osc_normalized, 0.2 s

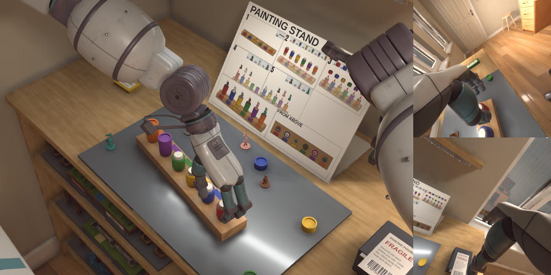R 705 -207 401, 12 1 -99, 99 -10 12, 119, tips 21 -14 152, 30 130 154, 6 130 155. L 532 57 114, -1 2 -100, -7 100 2, 56, tips 22 -20 153, 34 -96 154, 9 -96 154. Camera 55 -473 997, 46 55 -70, 76 -64 0

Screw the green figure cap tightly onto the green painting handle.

[0.000, 0.000, 0.000, 0.000, 0.000, 0.000, -1.00, 0.000, 0.000, 0.000, 0.000, 0.000, 0.000, 0.000, 0.000, 0.000, -0.034, -0.138, -0.037, -0.008, 0.007, 0.228, 0.06, 0.000, 0.000, 0.000, 0.000, 0.000, 0.000, 0.000, 0.000, 0.000]
